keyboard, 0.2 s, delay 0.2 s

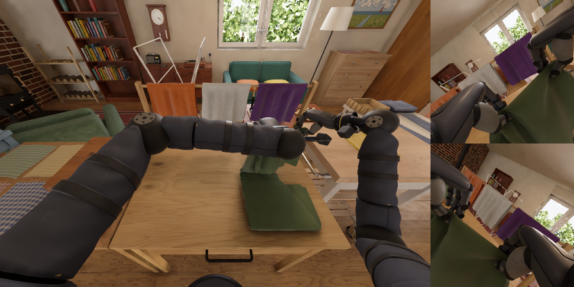R 327 344 468, -28 90 34, -45 -44 78, 3, tips 13 30 124, 21 49 125, 2 48 126, -13 48 123, -28 88 110. L 191 345 424, 7 90 44, 1 44 -90, 2, tips 18 -33 124, 22 -52 126, 5 -49 125, -12 -47 122, -28 -49 109. Base. Head 0 41. Camera 1437, 0 66 75, 100 0 0

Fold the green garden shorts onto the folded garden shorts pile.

R> x3 L> x2
